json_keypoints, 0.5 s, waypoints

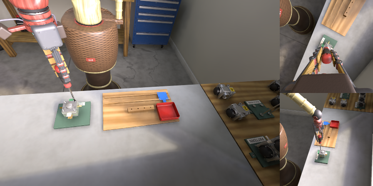R 587 -13 253, 2 2 -100, 84 55 3, 31. Camera 952 172 601, -61 17 -77, 12 98 13
{"arm": {"points": [584.4, -15.9, 373.2, 565.8, -27.2, 252.5, 608.1, 0.6, 254.0]}}

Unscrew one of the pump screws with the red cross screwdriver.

{"arm": {"points": [584.9, -9.7, 376.6, 570.1, -0.7, 256.1, 606.6, -20.8, 257.3]}}
